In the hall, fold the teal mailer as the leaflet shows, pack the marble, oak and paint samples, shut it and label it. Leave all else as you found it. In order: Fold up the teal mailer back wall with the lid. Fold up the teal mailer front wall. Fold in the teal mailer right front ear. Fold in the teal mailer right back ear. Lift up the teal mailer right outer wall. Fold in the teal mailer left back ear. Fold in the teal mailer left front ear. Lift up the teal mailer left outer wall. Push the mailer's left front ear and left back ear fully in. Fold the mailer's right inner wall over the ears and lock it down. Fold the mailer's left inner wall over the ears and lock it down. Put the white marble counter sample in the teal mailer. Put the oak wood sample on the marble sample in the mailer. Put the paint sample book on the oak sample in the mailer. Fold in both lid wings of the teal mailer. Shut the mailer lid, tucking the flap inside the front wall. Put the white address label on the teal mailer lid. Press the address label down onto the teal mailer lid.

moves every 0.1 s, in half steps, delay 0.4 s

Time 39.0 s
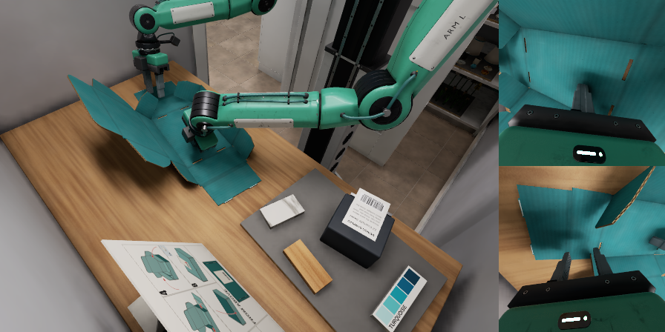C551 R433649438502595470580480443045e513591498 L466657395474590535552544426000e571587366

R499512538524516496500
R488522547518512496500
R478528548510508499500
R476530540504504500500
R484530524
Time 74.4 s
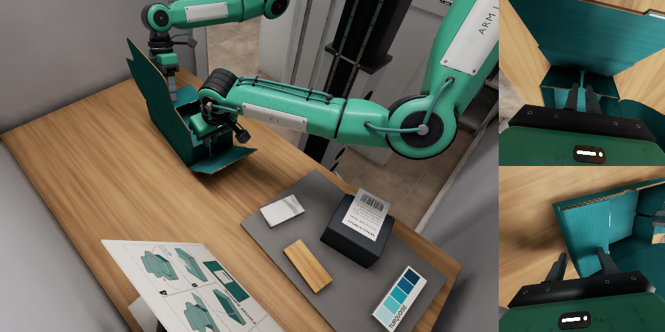C551 R447643425506593463556467424060e523592494 L479644384483596522420500440015e574577336

R497520506515500511500 L504514496
R495518507513500509492 L504516496496500498500
R495518507511500507500 Le496498498
R497522506507500505494
R497522506505500506500
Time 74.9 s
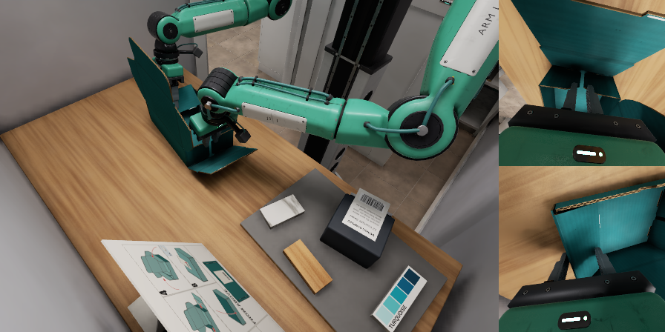C551 R447648425497597475559481421052e524592493 L480643384484596522420501440020e574577336

R497520506505500506496
R495516507507500507500
R493508509507500511482
R493502507503500514500
R492500505495500516490 L504518498
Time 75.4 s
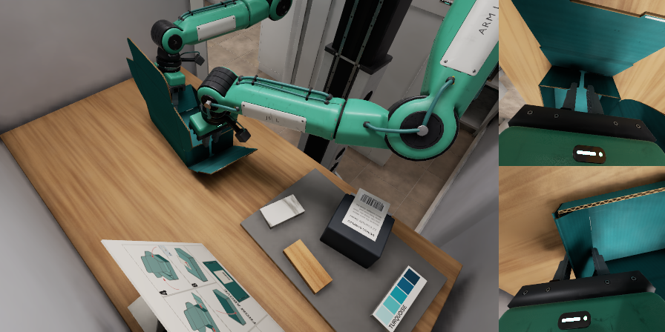C551 R446653426490598483560492420035e524592493 L480643384484596522420500440020e573577336

R492498505490500519490
R494496501486500521492
R494496499486500521493
R494496497484500524494
R494498497482500524495
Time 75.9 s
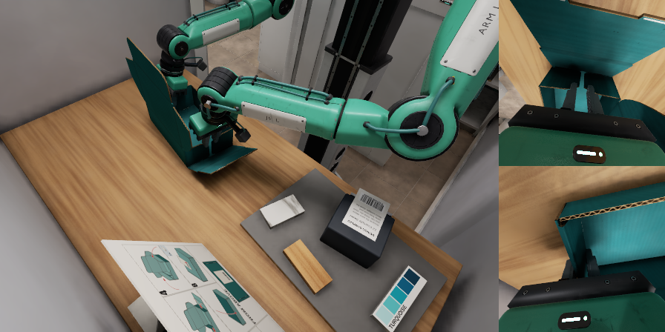C551 R444655428479596484560499420014e528591495 L480643384484596522420500440020e573577336

R496498496484502522495
R498498498489502515495
hold
hold
hold
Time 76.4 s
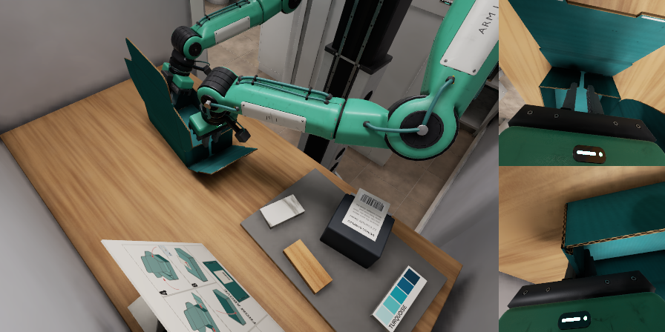C551 R443655428464589472561499420009e534589500 L480643384484596521420500440020e573577336

hold
hold
R500506498498502502507
R500514498
R500520500
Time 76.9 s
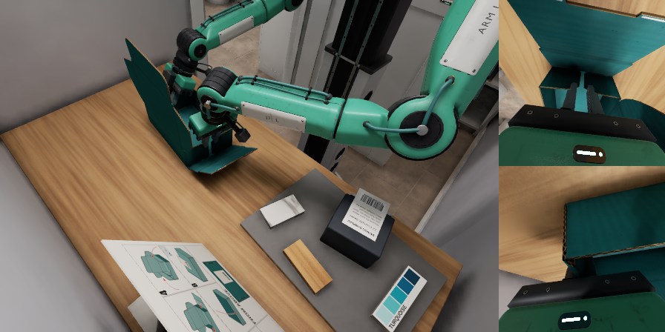C551 R443655427459585468561500420009e536588502 L480643384484596521420500440020e573577336

R500524500
R500526500
R500528500500502502510
R500528500500502502500
R500528500
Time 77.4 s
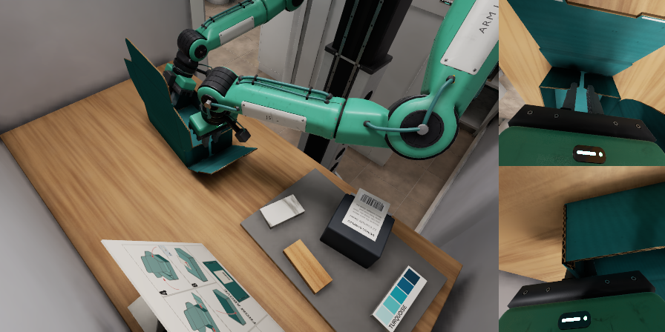C551 R443655427458585467560499420009e536588502 L480643384484596521420500440020e573577336

hold
hold
R498526498498502504497
hold
R498524498497502506497
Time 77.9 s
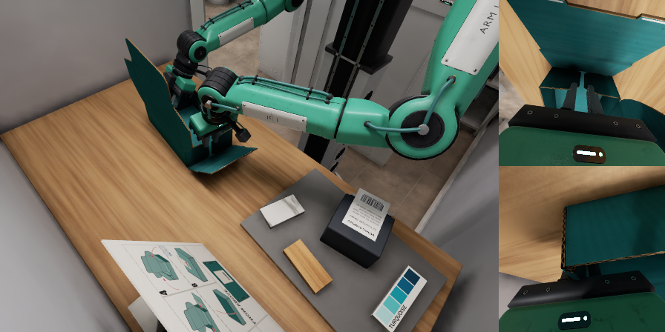C551 R443656427459586469560500420019e535588501 L480643384483596521420499440020e573577336

hold
R498524500499502506497
hold
R496524500499504508497
hold
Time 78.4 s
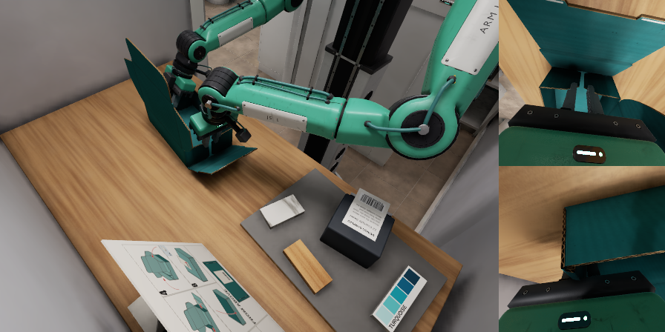C551 R443656427460586468560499420016e535588501 L480643384483596521420499440020e573577336

hold
R496524500501504508500
hold
hold
hold
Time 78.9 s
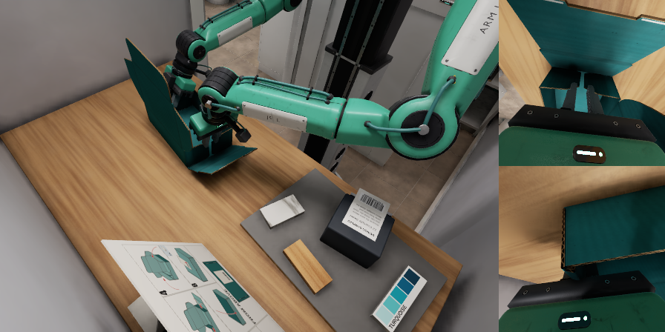C551 R443656427461586468561498421014e534588502 L480643384483596521420500440020e573577336

hold
R496516500
R496506500
R496496500
R496490500 L504516500500500498505
R498492500
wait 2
R500500500500500500500 L500498500500500500500
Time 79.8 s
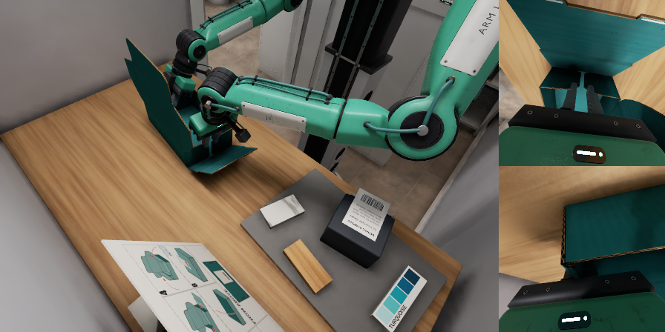C551 R443655427459586468560499420013e536588501 L480643384484596522420500440021e573577335

hold
L500504502
R502498502
hold
hold
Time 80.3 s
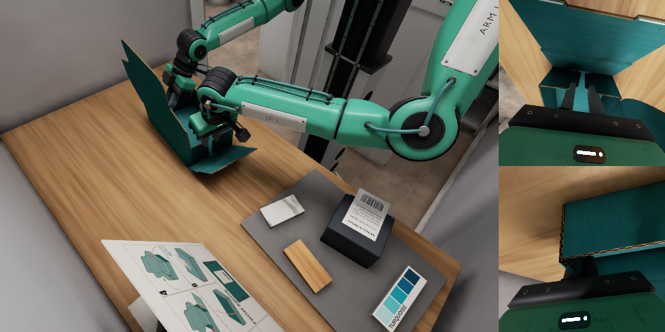C551 R443655427459585468560499420012e536588501 L480642384484596523420501440025e574577335

R500500500 L504508500
R496500498500498502500 L504510500
R494498497 L504512500
R492498497500496502500
R494500499
R496500500
hold
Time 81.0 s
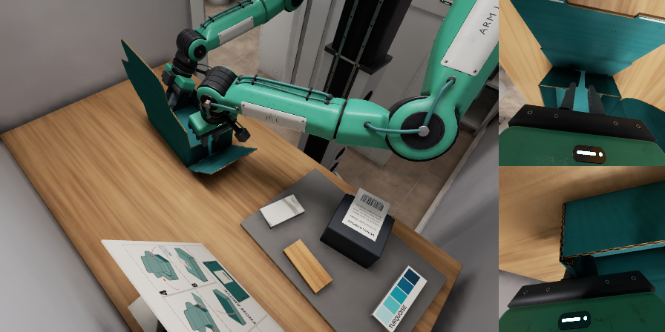C551 R442655427458585468561500421012e535588501 L479642384484596522420500440024e574577335

R500500502500500500488
hold
hold
hold
hold
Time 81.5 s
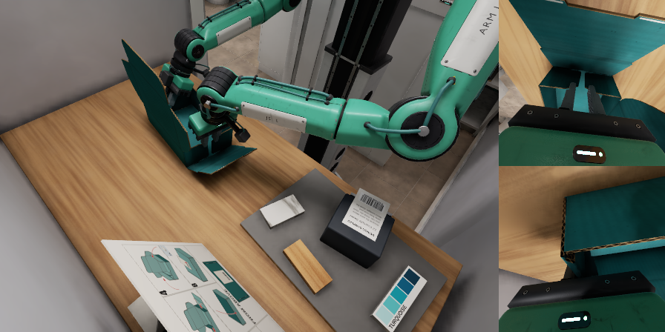C551 R441655426458585467562500421011e534588502 L479642384484596523420500440024e574577335

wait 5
R500508502500500500505
R500516502
R498524502
R500530502 L502510502
R500534502
R500536502
hold
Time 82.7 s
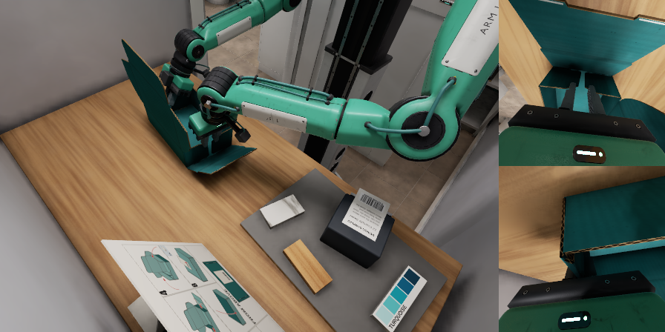C551 R441655426458585467562500421009e534588502 L480642384483596522420500440024e574577335

R498530500
hold
hold
R498520500
R498514500 L502506502
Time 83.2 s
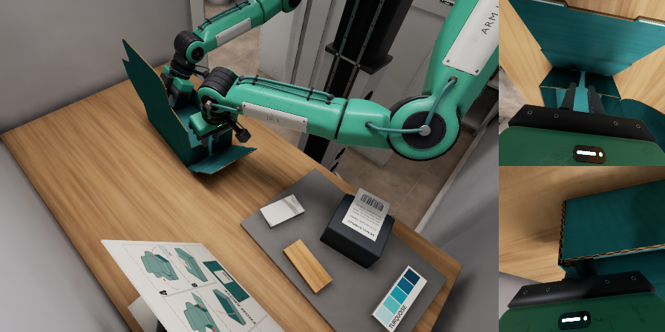C551 R441656426459586468561500421009e533589501 L480642384483596522420500440024e573577335

R498512500 L506490495500498498500
L511470489500494498495
L516456480500480498500
L524452472502464498491
L533456461504446496500
